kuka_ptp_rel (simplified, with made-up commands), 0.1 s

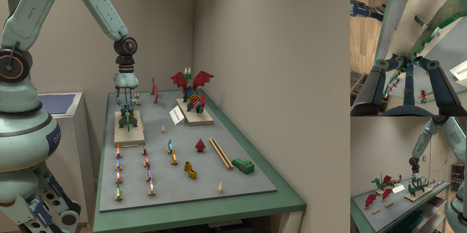R joints -13 20 124 -18 34 25, 378 48 93, -1 -16 -99, 100 7 -2, 4, tips 0 -13 147, 7 6 145, -6 6 146. Torso joints 311. Base. Camera 449 -1037 514, 11 91 -39, 99 -11 1

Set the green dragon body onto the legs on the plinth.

PTP_REL {A1 -0.02, A2 -0.04, A3 0.06, A4 -0.03, A5 -0.03, A6 0.05}
GRIP(12.5)
SET_thumb({thumb_x 0.0, thumb_y -3.5, thumb_z 0.2})
SET_index({index_x 3.0, index_y 1.7, index_z 0.3})
SET_middle({middle_x -4.1, middle_y 2.2, middle_z 0.3})
